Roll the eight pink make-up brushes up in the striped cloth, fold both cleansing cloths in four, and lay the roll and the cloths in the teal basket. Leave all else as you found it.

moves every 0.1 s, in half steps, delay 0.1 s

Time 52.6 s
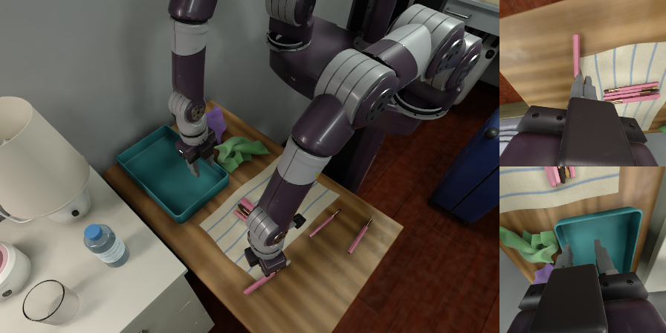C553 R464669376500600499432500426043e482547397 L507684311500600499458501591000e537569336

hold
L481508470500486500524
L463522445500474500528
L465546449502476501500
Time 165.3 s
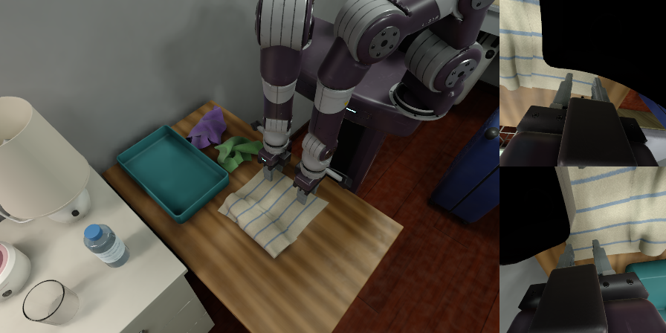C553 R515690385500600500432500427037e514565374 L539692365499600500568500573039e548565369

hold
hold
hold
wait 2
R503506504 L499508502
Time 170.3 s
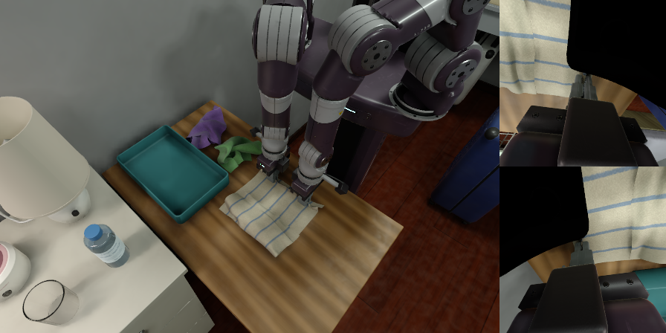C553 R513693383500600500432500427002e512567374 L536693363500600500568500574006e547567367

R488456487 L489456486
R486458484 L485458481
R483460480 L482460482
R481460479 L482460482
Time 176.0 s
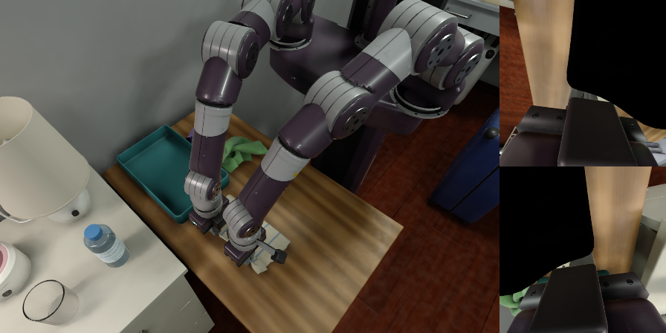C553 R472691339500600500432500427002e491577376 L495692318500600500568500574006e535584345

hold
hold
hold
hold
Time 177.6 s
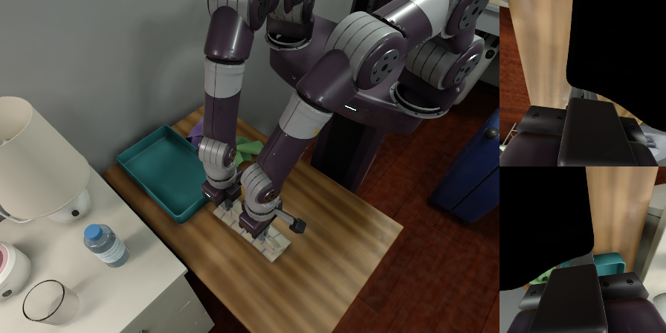C553 R483673350500600500433500426002e496555380 L505674330499600500568500574006e542562352

R532486534 L530486533
R531488536 L530488533
R529488535 L532490534
R530490533 L530490533
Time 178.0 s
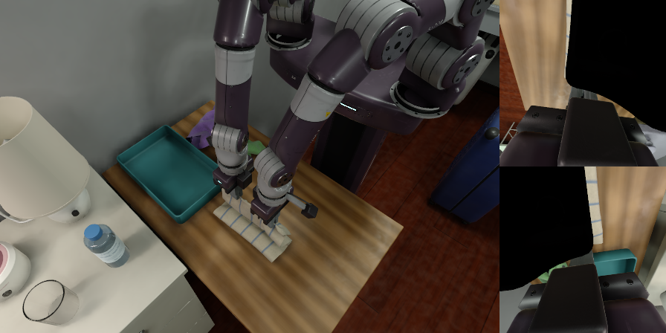C553 R489671357500600500433500426002e500549382 L512672337499600500568500574006e546556356

R525492526 L525492526
R516494517 L518494518e512496513
R509496509
L503498504499502497500
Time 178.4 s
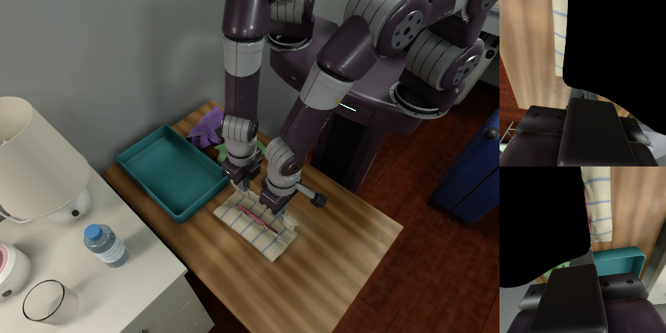C553 R493670361500600500433500426002e502547383 L516671341499600500568500574006e548554359

hold
L501500503500500500500
hold
hold
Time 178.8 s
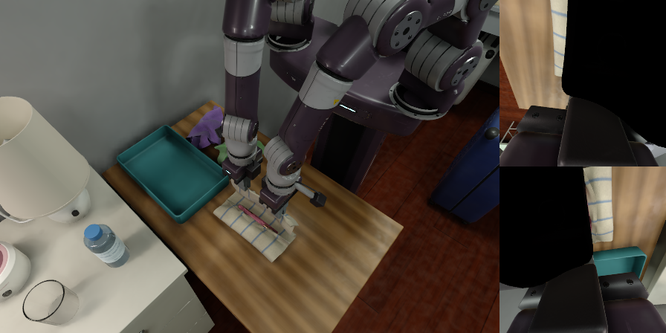C553 R493670361500600501433500426002e502547383 L515671341500600500568500573006e548554359

hold
hold
hold
hold
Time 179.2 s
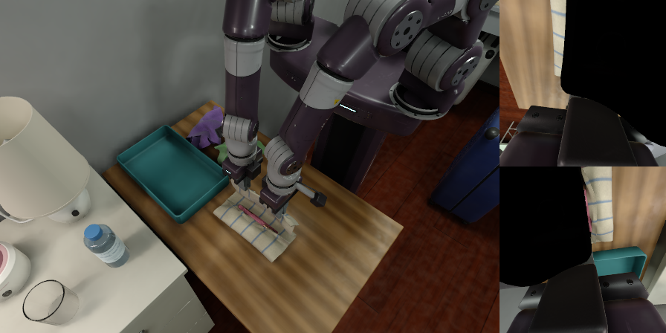C553 R493670361500600501433501426002e502547383 L515671341500600500568500573006e548554359

L502498501
R499496502 L502494501
R499488502 L500488500
R498480499 L498480499
R496470496497502501500 L497470496
R491466491 L491464491
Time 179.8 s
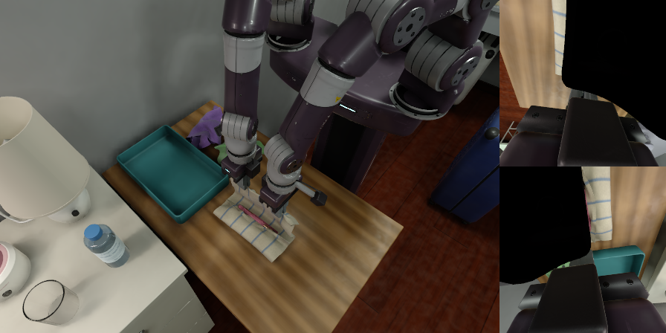C553 R493667361500600500433500426002e502544385 L515668340500600500568500573006e549552359

R484470483 L486470484
R479480476 L478480478
R475492474 L475492474
R473502473 L474500471
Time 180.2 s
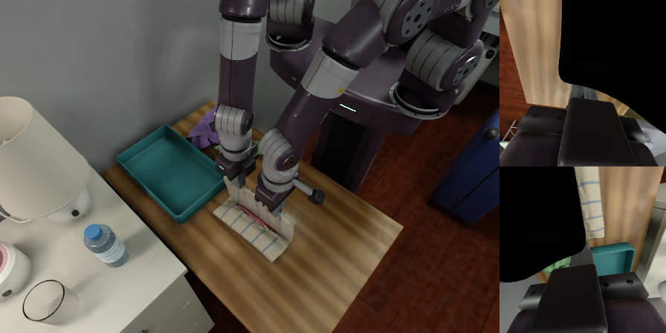C553 R489661356500600499432499427002e501543386 L511663336500600500568500573006e548551358

R476508472 L476506472
R476510472 L475508474
R475510474 L475508474
R477512475 L475512474
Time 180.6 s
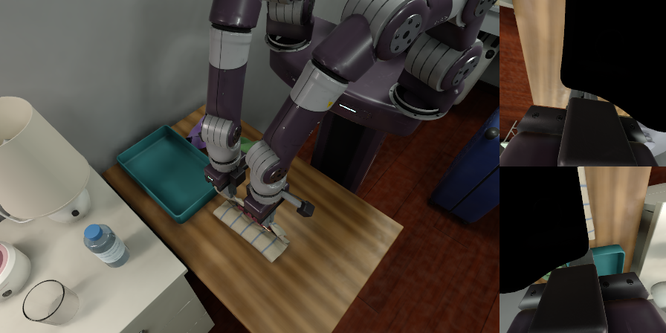C553 R483663350500600500432500427002e498548384 L506664330500600500568500573006e545555354

R479518476 L478518478
R479524478 L479522478
R480526481 L481526479
R480526481 L481526479
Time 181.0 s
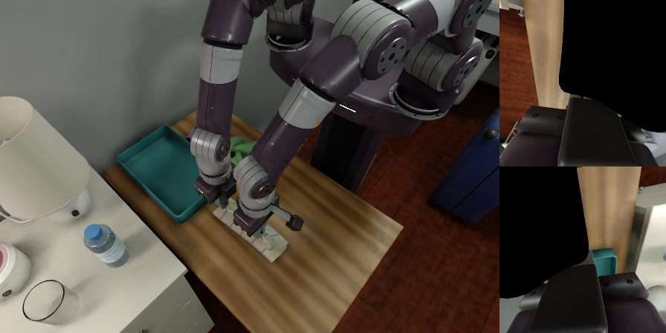C553 R477669344500600500432500427002e495555381 L500670324501600500568499573006e541562350

R481524479 L480526481
R485526481 L482526482
R487530487 L486530484
R488534489 L488534487
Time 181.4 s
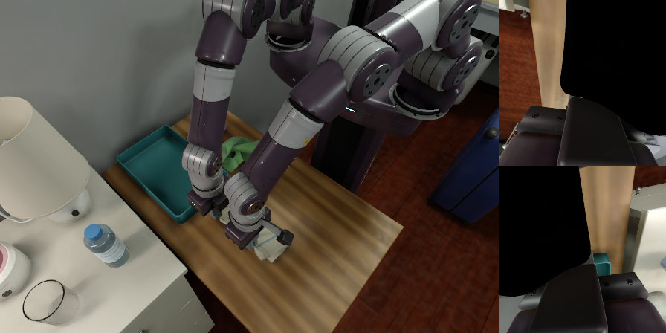C553 R474675340500600500432500427002e492563379 L496676320501600500568499573006e538570347

R491536491 L489534490
R493536492 L493536492
R493536492 L493536492
R496536496 L496536496
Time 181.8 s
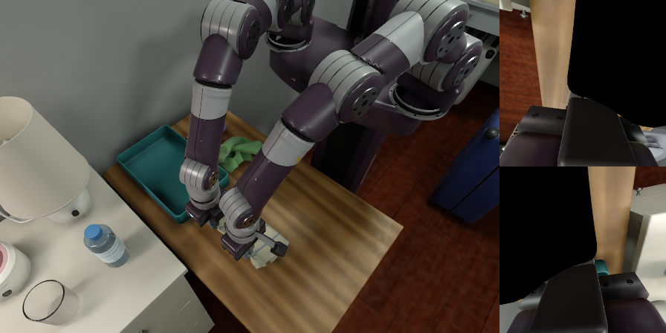C553 R472682338500600500432500427002e491572377 L494683318501600500568500573006e536578345

R498538499 L498538499
R501534503 L502534501
R501524503 L502524501
R502514501 L501512503
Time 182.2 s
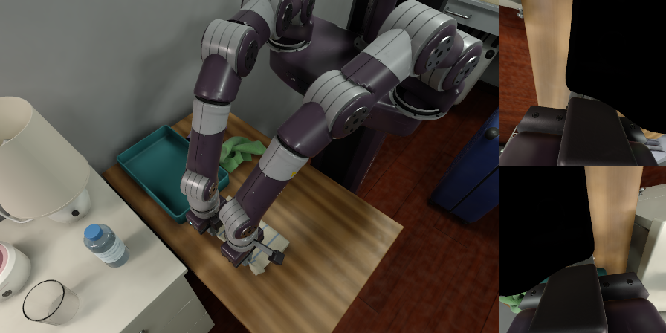C553 R471690338500600500432500427002e490579376 L494691317501600500568500573006e535585345

L501504503
hold
hold
hold
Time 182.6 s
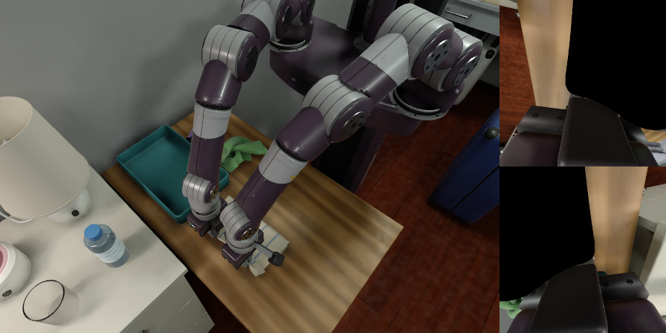C553 R471692337500600499432499427002e490579376 L494693317500600500568500573006e535585345

hold
hold
hold
hold
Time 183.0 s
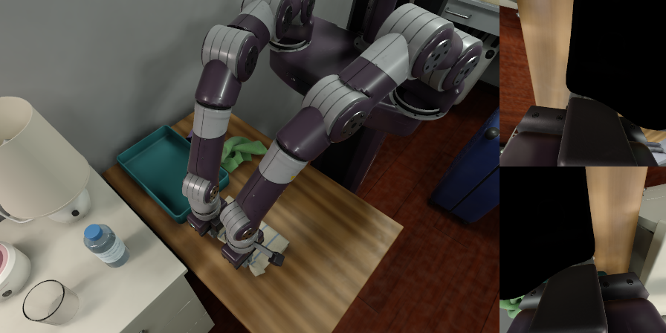C553 R471692337500600499432499427002e490579376 L494693317500600500568500573006e535585345

hold
hold
hold
hold
